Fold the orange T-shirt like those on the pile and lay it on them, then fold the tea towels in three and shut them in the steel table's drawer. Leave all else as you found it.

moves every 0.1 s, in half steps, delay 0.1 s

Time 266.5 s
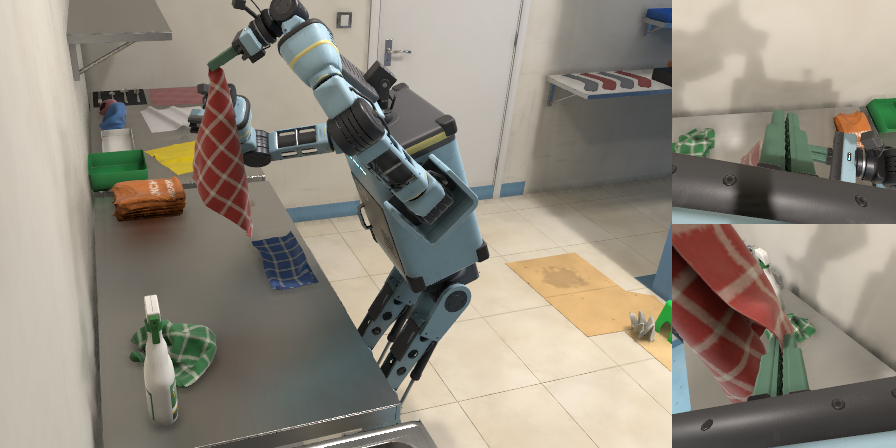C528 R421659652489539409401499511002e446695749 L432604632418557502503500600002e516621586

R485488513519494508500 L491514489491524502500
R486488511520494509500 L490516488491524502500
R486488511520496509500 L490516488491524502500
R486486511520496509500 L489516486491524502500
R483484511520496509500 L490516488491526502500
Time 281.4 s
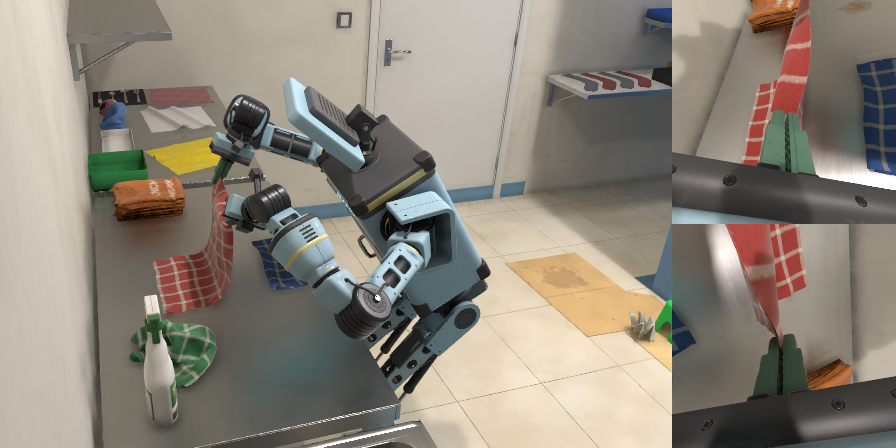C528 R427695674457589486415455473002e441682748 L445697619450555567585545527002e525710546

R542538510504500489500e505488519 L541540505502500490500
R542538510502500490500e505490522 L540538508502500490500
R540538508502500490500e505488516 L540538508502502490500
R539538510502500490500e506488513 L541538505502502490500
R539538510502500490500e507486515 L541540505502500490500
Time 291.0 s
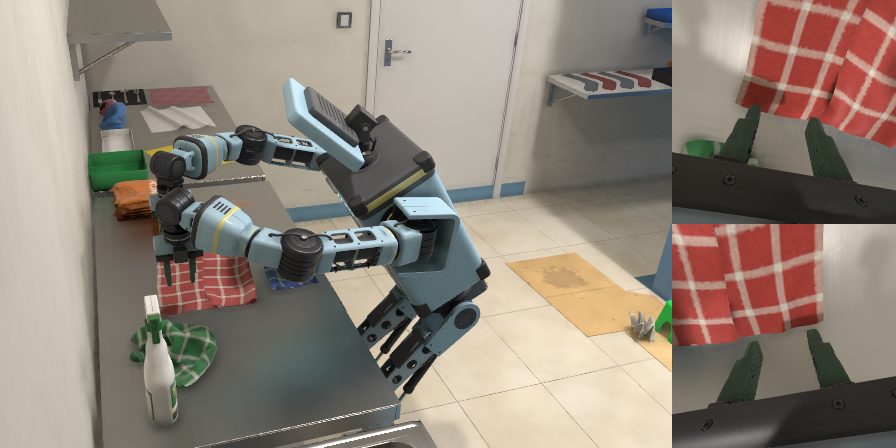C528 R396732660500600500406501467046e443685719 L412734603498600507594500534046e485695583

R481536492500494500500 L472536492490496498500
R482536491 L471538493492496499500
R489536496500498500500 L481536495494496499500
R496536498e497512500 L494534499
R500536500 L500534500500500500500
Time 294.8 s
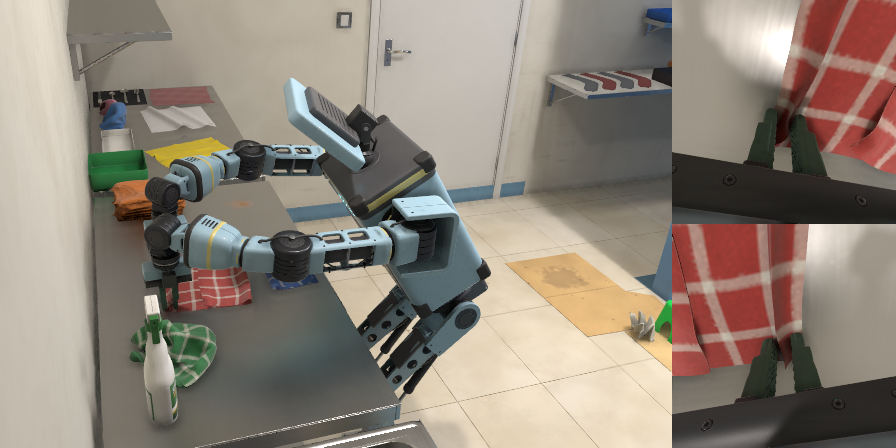C528 R392749659500600500407500463010e443694716 L406750601500600500593500537011e482702590

R499510498500500500497 L499508498500500500496
hold
R500508500
L499508498502500499495
hold
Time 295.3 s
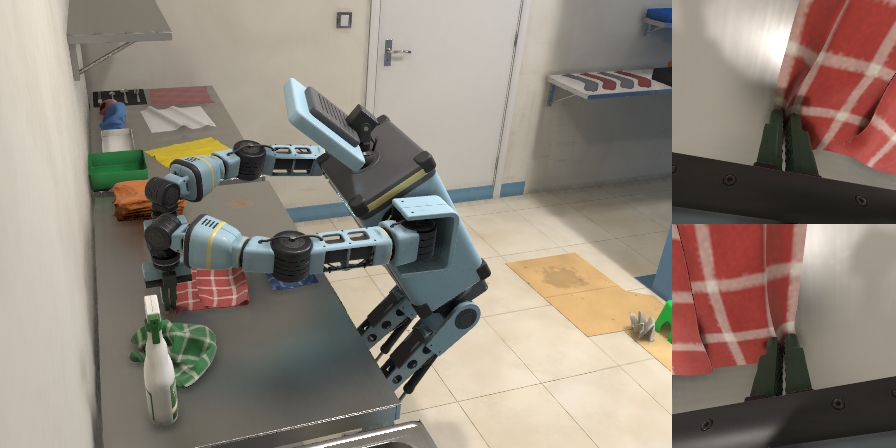C528 R392749659500600500407500463005e443694716 L406750601500600500593500537002e482702590

hold
R499508498502500499495
hold
hold
hold
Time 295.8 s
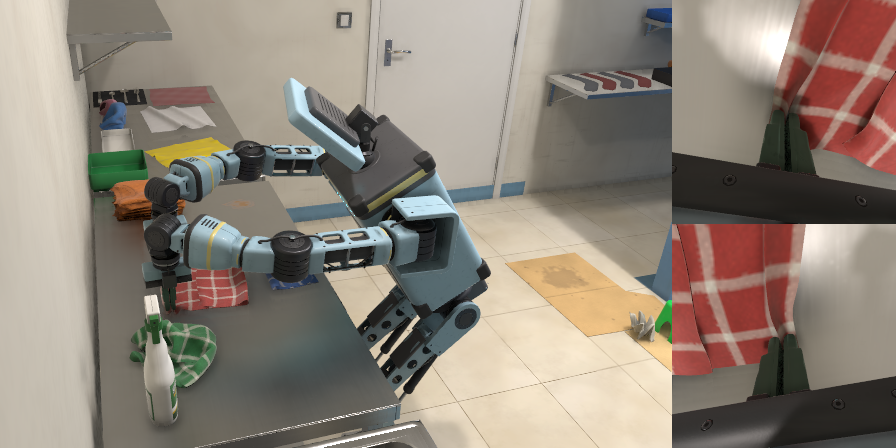C528 R392749659500600500407500463003e443694715 L406750601500600501593500537002e482702590

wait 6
R506496501498500504500 L504496502497500503500
R510484500498500507500 L507482505495500507500
R511472501496500508500 L509470508496500508500
R514468501496500508500 L512466508496500508500
R518472503495500509500 L516472507496500508500
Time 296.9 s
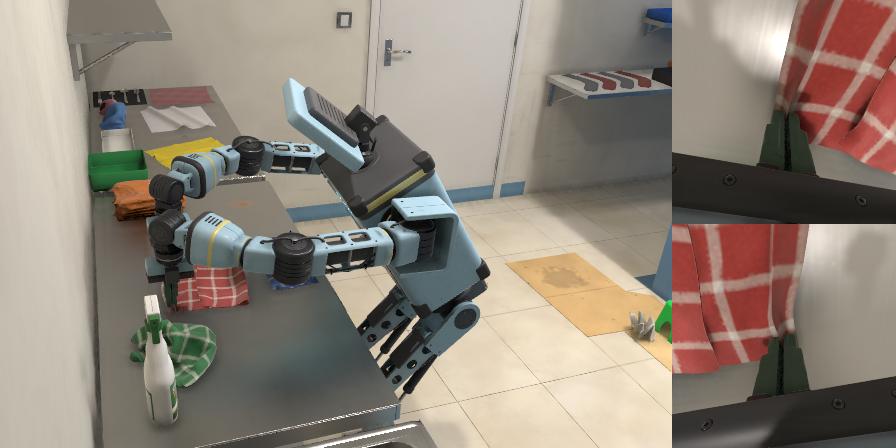C528 R394745659495600498407495463003e441689722 L407746602495600498593505537002e484699584

R523476502496500508500 L519476510496500508500
R524478504496500508500 L520478509496500508500
R524480504496500508500 L520478509496500508500
R524480507496500508500e501474530 L522480511496500508500
R524480507496500508500 L522482511499500508500
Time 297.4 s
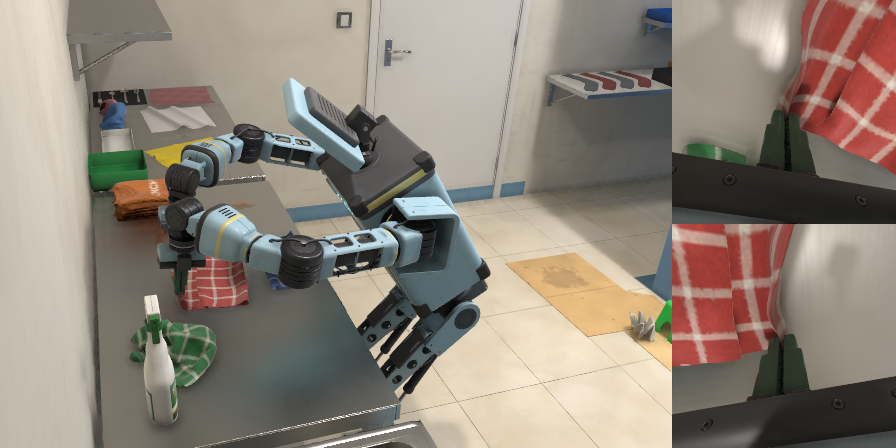C528 R401738659487599495408486463003e441683732 L413739605487599494592514536002e489697576

R526484507496500508500 L525486508498500510500
R528492508496500508500 L525490508496500508500
R528494508495500509500 L525494508496500508500
R529494510495500509500 L526494507496498511500
R529494510496500508500 L528496508496500511500
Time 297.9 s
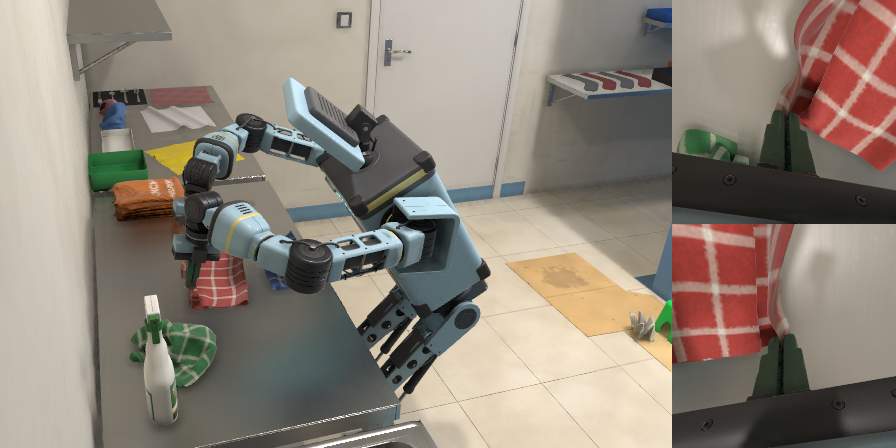C528 R409735662477597490410476464003e442679740 L420736607477597490590525536002e494697569

R528494508498500510500 L528496508496500508500
R527502511496500511500 L526502507496500508500
R527508511495500509500e505488525 L526508507496500511500
R527510511496500508500 L526512507496500511500
R529512510498500510500 L528512506496500508500
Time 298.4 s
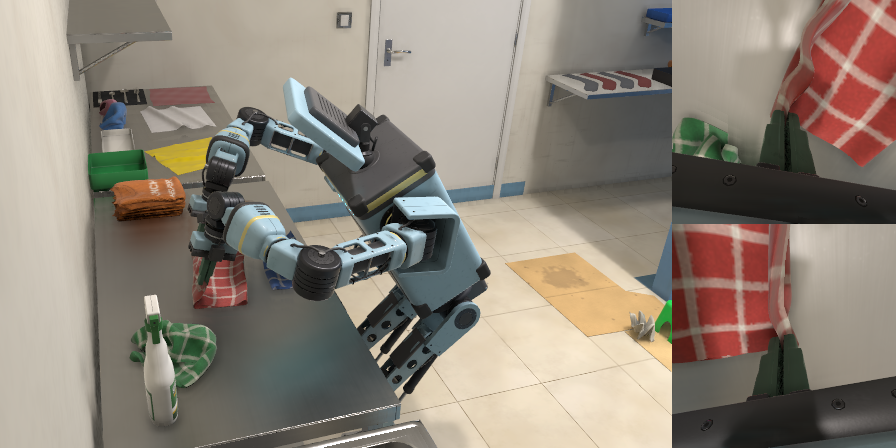C528 R416735664469594487412467466003e443676747 L427736609469594487588534535002e499698564

R529512510496500511500 L528512506496500508500
R527512511496500511500 L526512507496500511500
R526518513496500508500 L525518505498500510500
R524526511496500508500 L525526505496500508500
R526530510496500508500 L525532503496500508500
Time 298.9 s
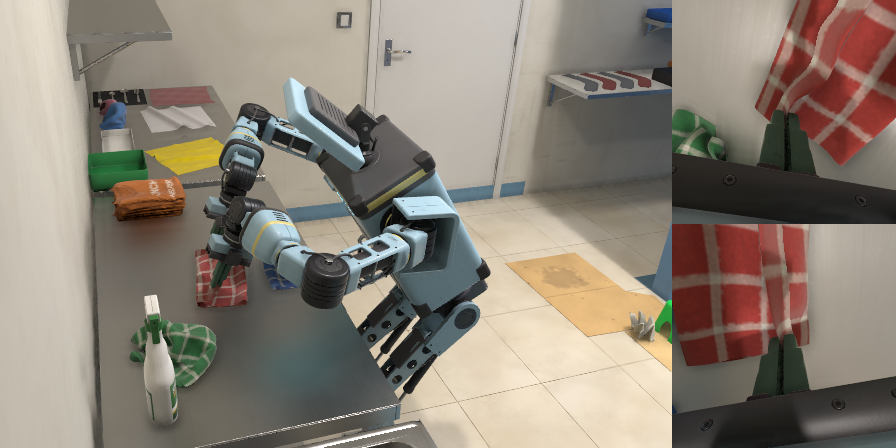C528 R423739667461591484416458467003e443677751 L434740611461591484584542533002e503700560

R525528508496500508500 L524530504496500508500
R518526509 L517524502
R509520505 L511518501
R504510502 L506512501
R503504500
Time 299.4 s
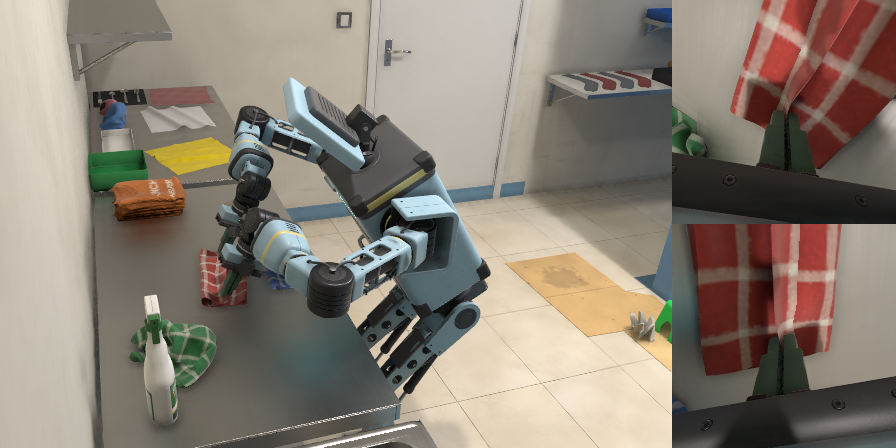C528 R428746669457589483418454468003e442679752 L439747612457588482582547533002e505704558

hold
R500500500
R500500500500500500516 L500500500500500500516
R500498500 L500498500
R500496500 L500496500502500499500
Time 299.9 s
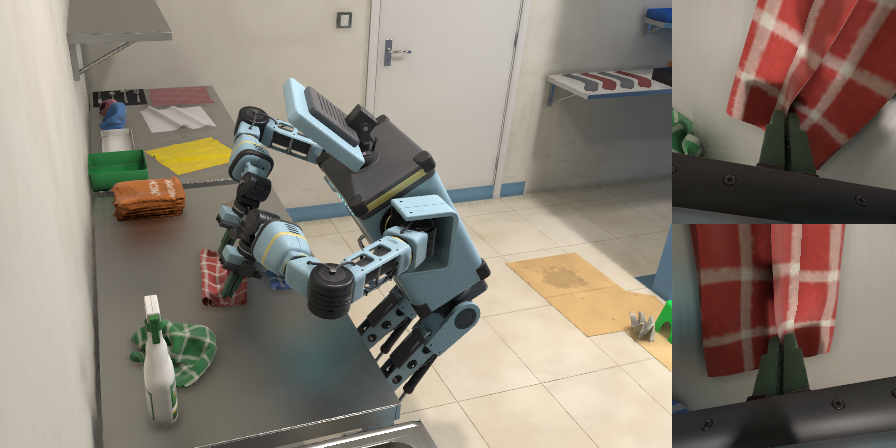C528 R428746669457589483417454468010e442679752 L439747612457589483582546533013e505704558

R500494500502500499500 L500494500
R500494500 L500494500500500497500
R500494500500498497500 L500494500500500497500
R500492500502498496500 L501492502502500496500
R504482502505500491500e505484496 L504482502504500489500
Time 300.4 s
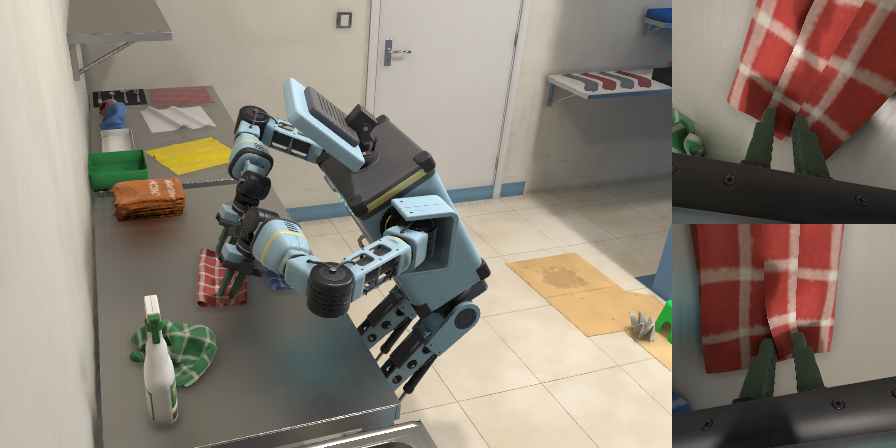C528 R429745669459590483417455467019e442678752 L439746612459590483583545533018e505703558

R507468502509500482500e506480495 L508468504508500481500
R510462502508500478500e506482495 L511462504509500480500
R510464502508500478481 L509464505508500478482
R499478498508500481500 L496476501508500481500
R484496493509498482500 L482494497508498481500
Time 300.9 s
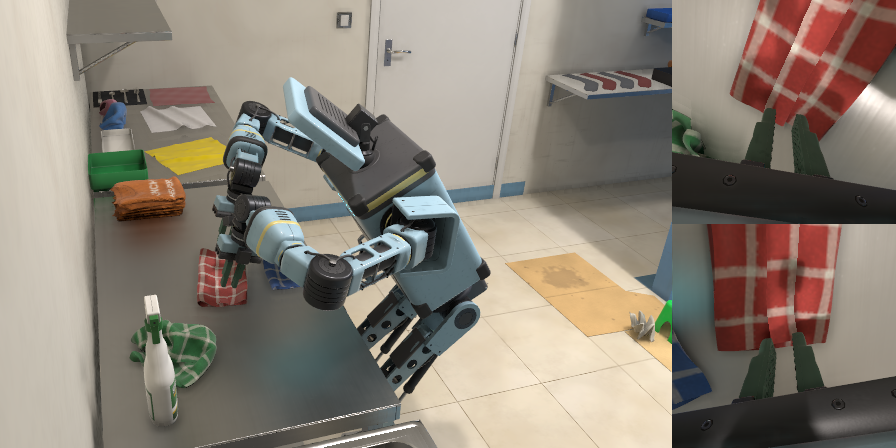C528 R430736670474596489411472464006e444674751 L441737613475596490589527536006e503698560

R477504491509498482500 L476504493508498481500
R475502492507498484500 L475504495507498484500
R476500493506498482500 L476502496507498484500
R476502493506498482500 L478500495506498485500
R475502492507498484500 L476500493506498485500
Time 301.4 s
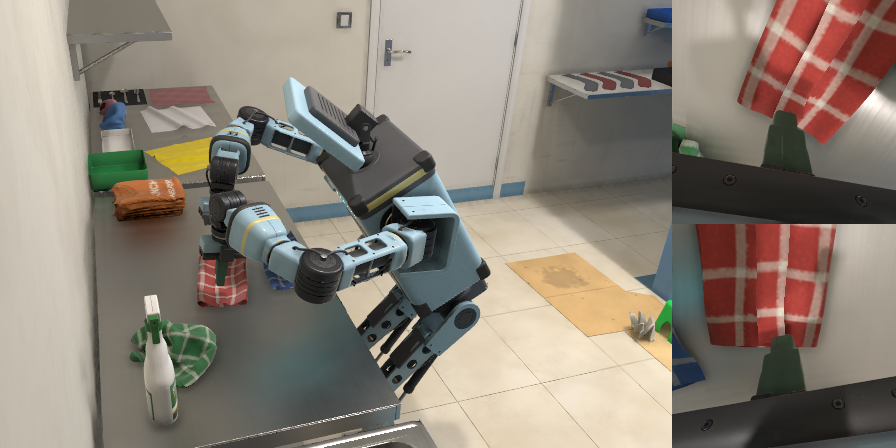C528 R424736668491600496408490461000e442678744 L435737611491600496592509539000e497698566

R478500492507498486500 L478500495506498485500
R488500495504498492500 L486500499504498489500
hold
L500500500
hold
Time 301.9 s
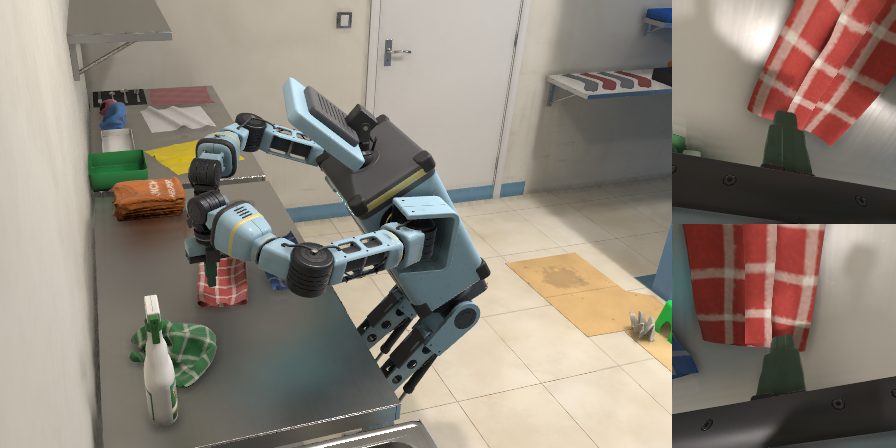C528 R420736666500600499409500459000e441680740 L431737611501600500592500540000e494698570

hold
hold
R497512497502498499500 L493512504500496500500
R494522492502496499500 L484522505501494502500
R492528491502494499500 L479526506501494502500
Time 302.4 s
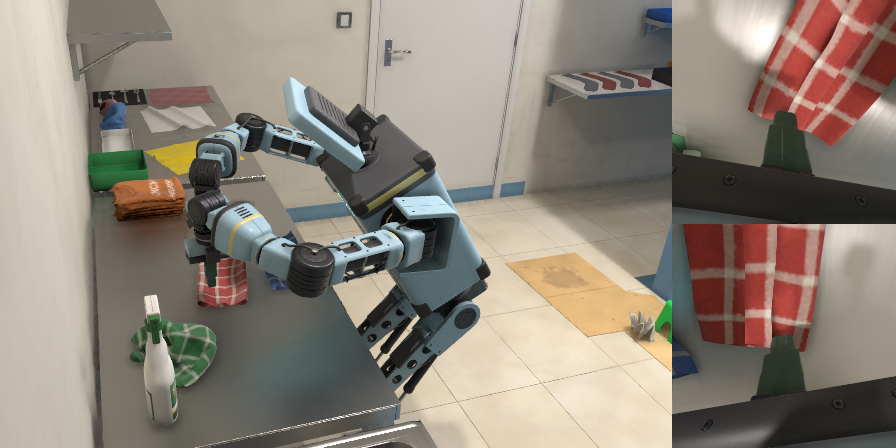C528 R420738666500600500409500458000e441682739 L430739611500600500591500542000e493699571

R494524492500494500500e500504490 L481524505500494500500
R497524497e498508494 L491524505
R502524499e497508497 L498524501
R502526499e497512500 L500526500
R502522499e496512498 L502524499e502506496
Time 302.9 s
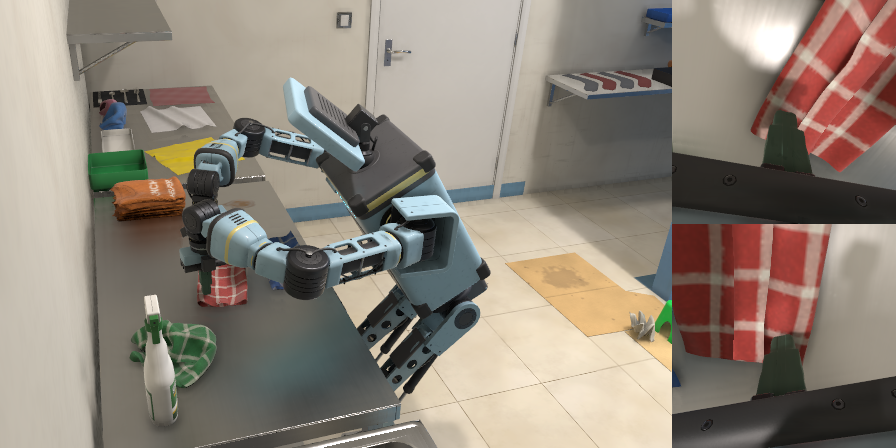C528 R419745665500600500410500456000e440684737 L427746612500600500589500545000e492702572

R500514500e497510500 L502514499
L500502500
hold
hold
hold
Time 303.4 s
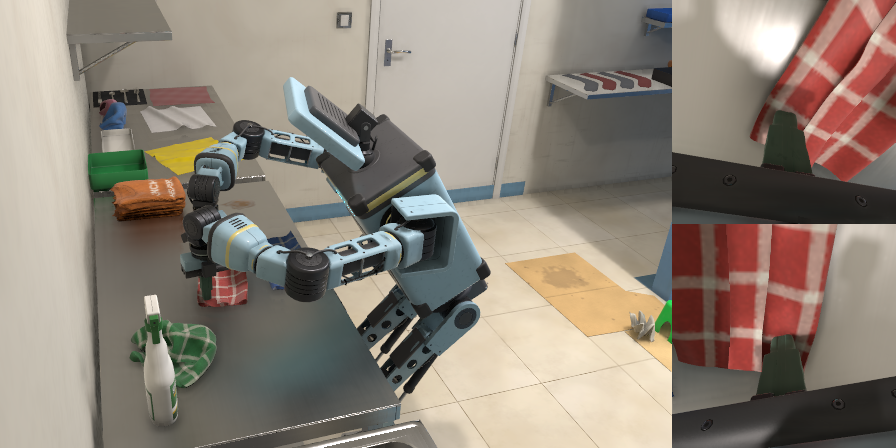C528 R419747664500600500410500455000e440685737 L427749612500600500589500545000e492702572

R501502502 L500502500
R501504502
R500504500 L500504500
R499504498 L500504500
R500504500 L500504500
R500504500500500500510 L501506502500500500510
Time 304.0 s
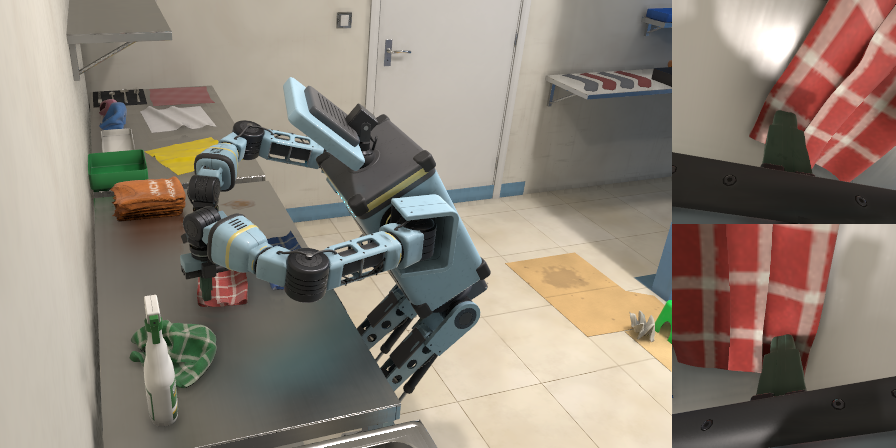C528 R419748664500600500410500456000e440686737 L427749612500600500589500545000e492703572

R503504503 L504504502
R505504503500500500514 L508504504500500500518
R508504504 L508504504
R509502505500500500509 L508502504500500500509
R509502505 L509502505
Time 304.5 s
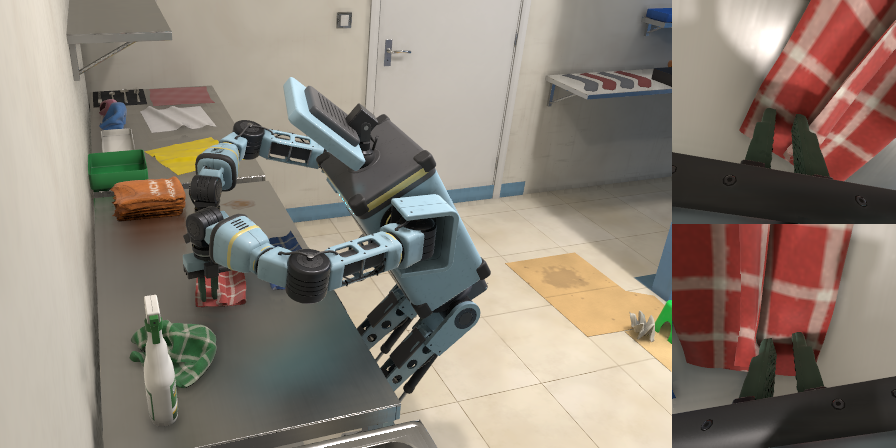C528 R421748665500600500410500455025e440686739 L429749613499600500589501545025e493703571

R509504505502500499509 L509504505500500500509
R509504505 L509504505
R509504505500500500509 L508504504502500499509
R509504505 L508504504
R508504504500500500510 L508504504500498500509
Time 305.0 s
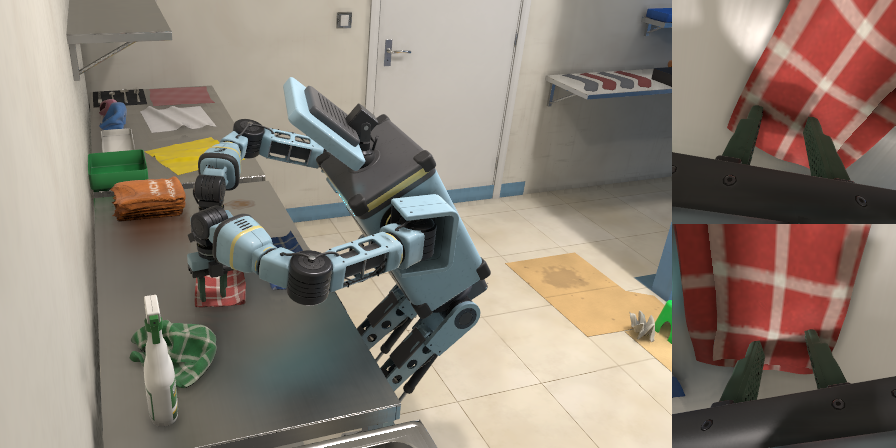C528 R424748667500600500410500456044e440685740 L431749614499600500589501545045e494703569

R508504504 L511504504
R509504505499500498509 L511504504500500497510
R509502505 L509504505
R508504506502500499510 L508504504500500500509
R509504505 L509504505
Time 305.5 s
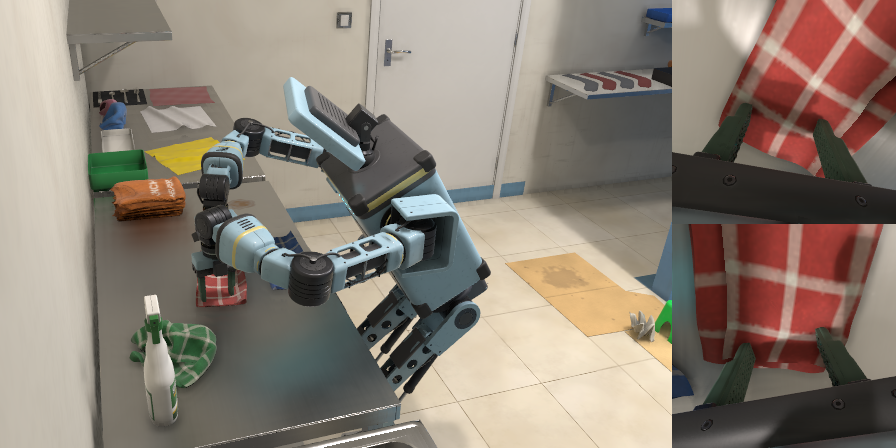C528 R426748668500600500410500456069e440685742 L434749615500600500589500545070e495703568

R508504504 L508504504
R505502503
L503504500
R501504502
hold
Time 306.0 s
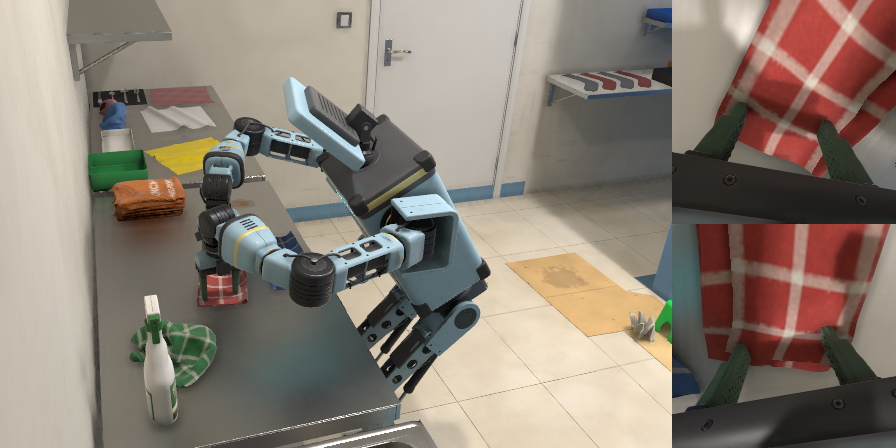C528 R427748669500600501410500455072e440685743 L435749616499600500589501545072e495703568

hold
R498480501
R500460503
R500448503
R500448503497500500468
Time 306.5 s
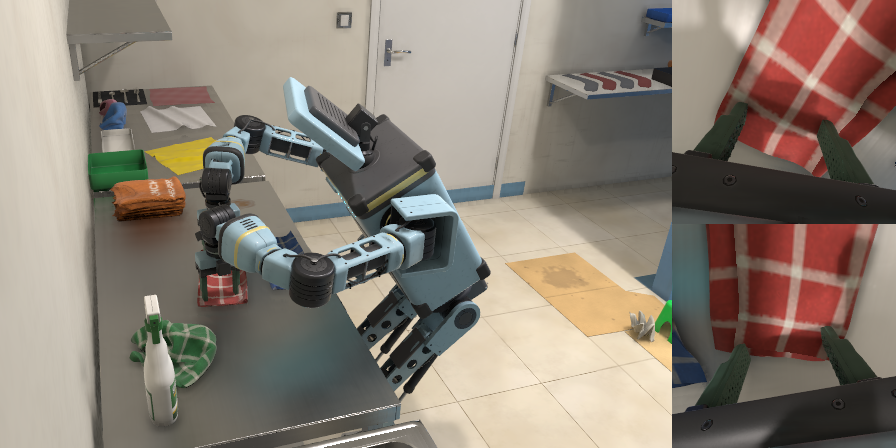C528 R428740669500600500410500455072e441682743 L435749616499600500589501545072e495703568

R498446517489504496500
R501444530482508491500e508486561
R502444537480510491500e511488571
R502444537480510491500e513494570
R504444536480510491500e515496565
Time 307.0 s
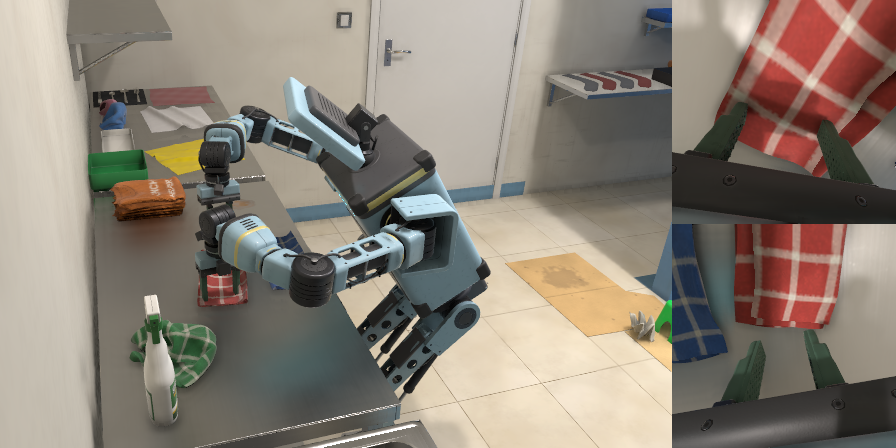C528 R428724678506598483407499463040e443679758 L435749616499600500589501545072e495703568

R501444536480510491500e518498566
R501442536478510489500e518500560
R502448534480510491500e517502553
R502468522488506495500
R501488507
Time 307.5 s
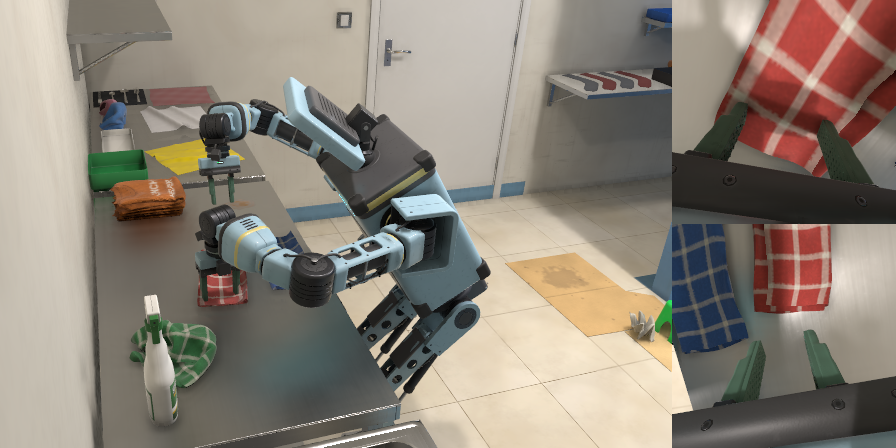C528 R429712685510594467405500470040e448679773 L435749616499600500589501545072e495703568

R499500498
hold
hold
hold
L508504494500502500500
L520502481499506498500
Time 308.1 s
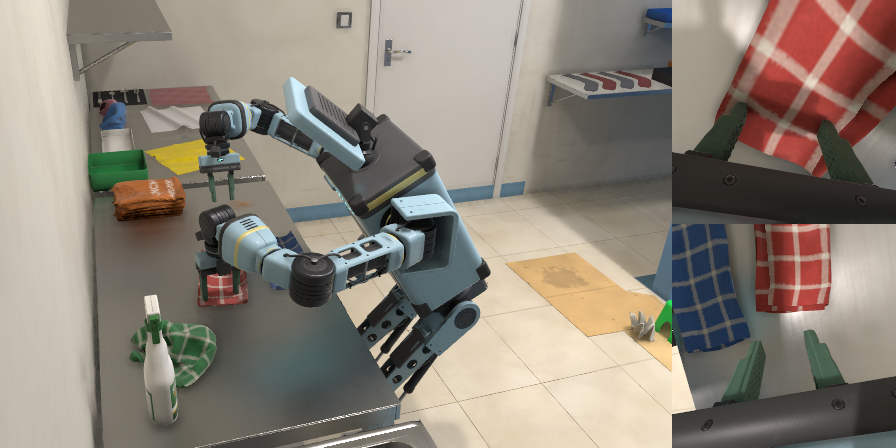C528 R428712685511594467405500470040e448679773 L436749616499600500589501545072e496703567

L533502471499510498500
L536502468502512499500
L536502468502512499500
L536504468499510498500
L537504470499510498500
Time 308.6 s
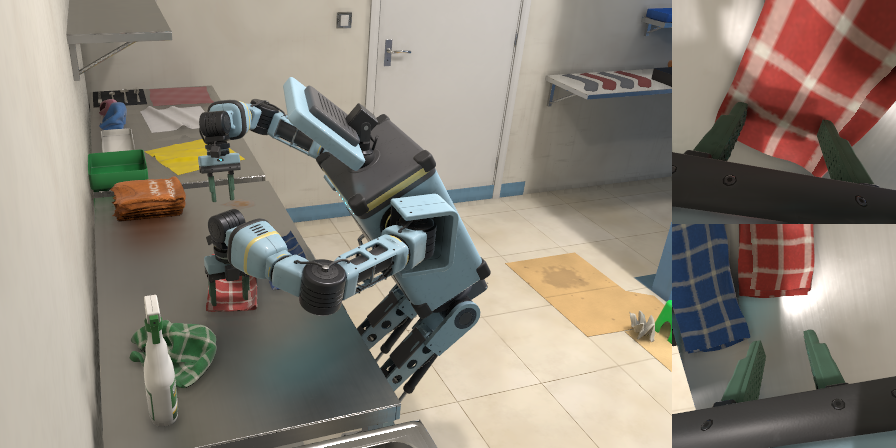C528 R428712685511594467405500470040e448679773 L444749608500600500593500537072e504704559

L537504470500512497500
L535504466500510497500
L532504461502510499500
L533502458500510500500
L533502455499510498500
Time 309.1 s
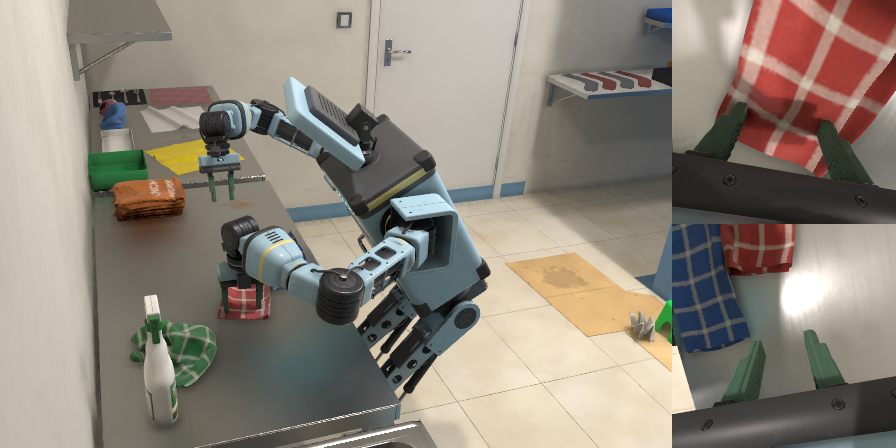C528 R428712685511594467405500470040e448679773 L453749599500600500596500527072e514705551

L531504456500510497500
L531504456502510499500
L534504456500510500500
L533502455499508498500
L531502456499508498500
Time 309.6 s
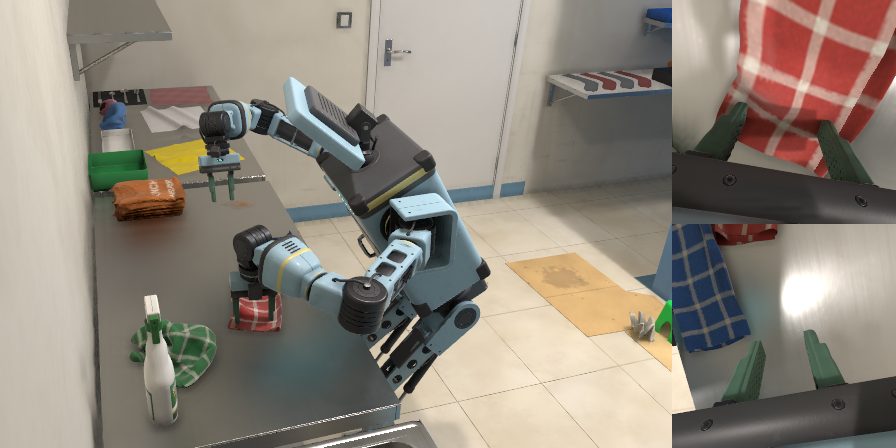C528 R428712685511594467405500470040e448679773 L462749588500600500598500519072e526705545

L531502456499510498500
L533502455500510497500
L533502455502510499500
L533502455500508500500
L533502455499506498500
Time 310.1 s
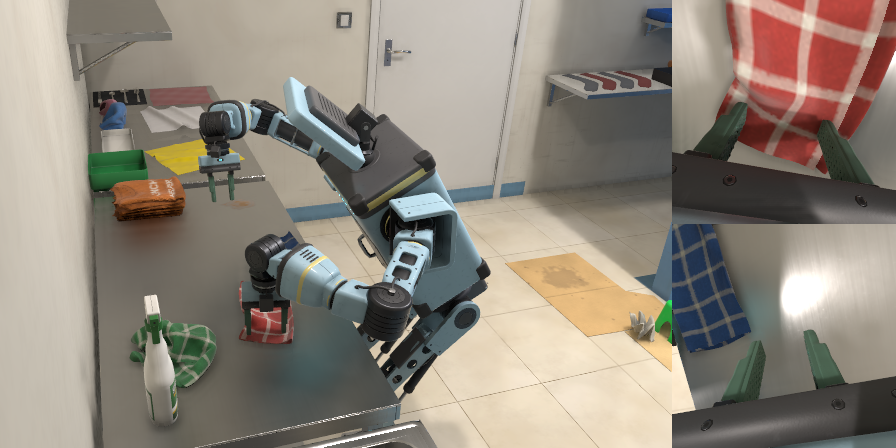C528 R428712685511594467405500470040e448679773 L470749576500600500599500510072e539705541

L530502455499504498500
L530502455500504500500
L532502453500504500500
L532502453500504497500
L532502453500504497500
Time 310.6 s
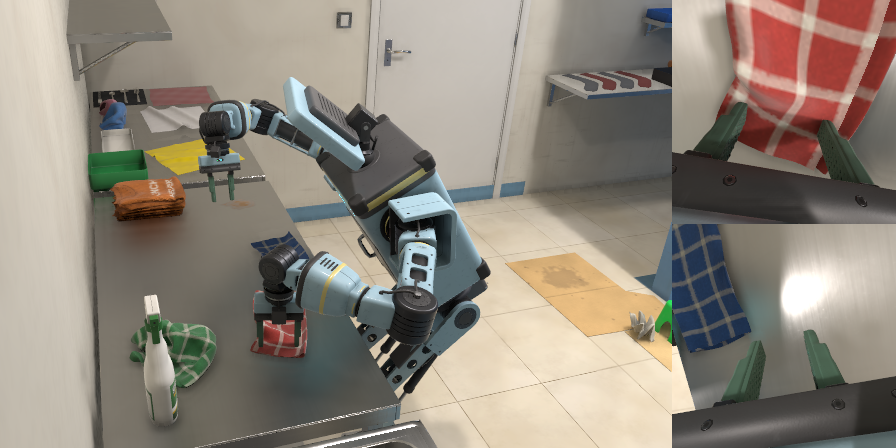C528 R428712685511594467405500470040e448679773 L480749563500600500600500506072e551705539

L530502455500504500500
L533502465500500500500
L537502482500490500500
L540502498499484498500
L541502503499482498500
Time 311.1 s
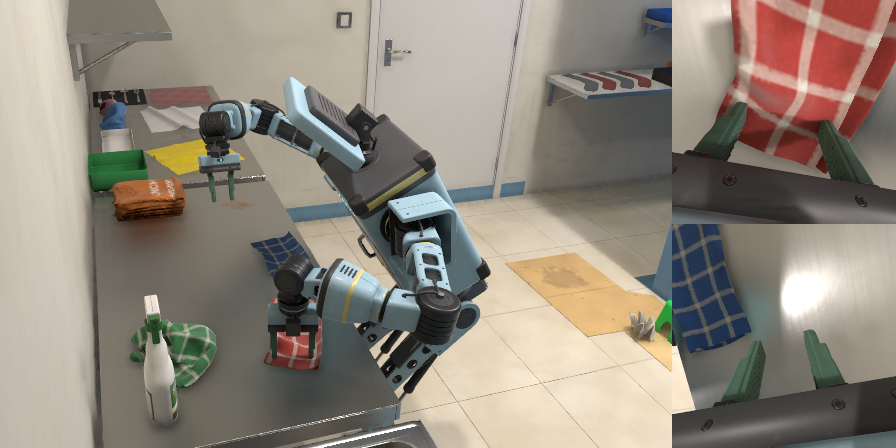C528 R428712685511594467405500470040e448679773 L488749556500600500600500509072e563704539

L541502503502482499500
L541502503502482499500
L541502503500482500500
L541502503500482500500
L534502503502486499500
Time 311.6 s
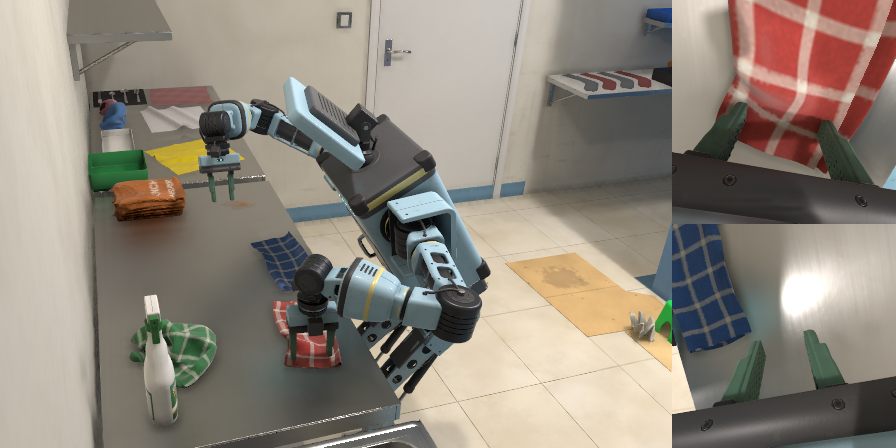C528 R428712685511594467405500470040e448679773 L499749557500600500597500525072e574703540

hold
hold
hold
L499478498
L496456498499498498500
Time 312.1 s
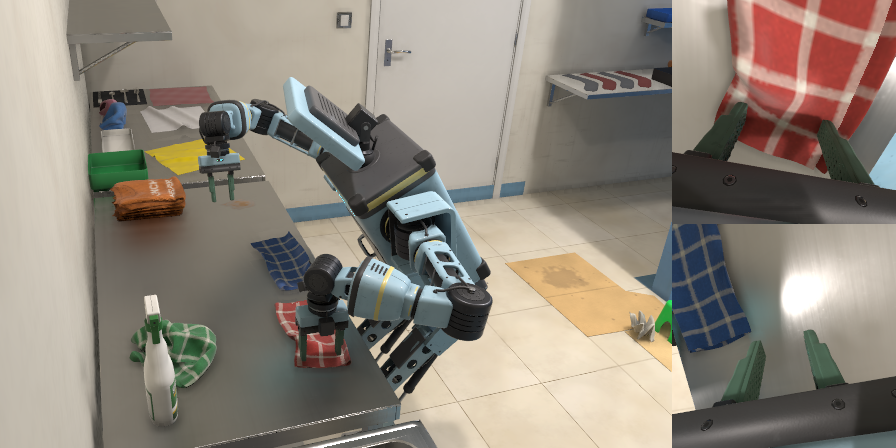C528 R428712685511594467405500470040e448679773 L502749558500600500595500530072e576703540

L493444498
L490444498500500500478
L478448495500500500500
L467454491
L458454490
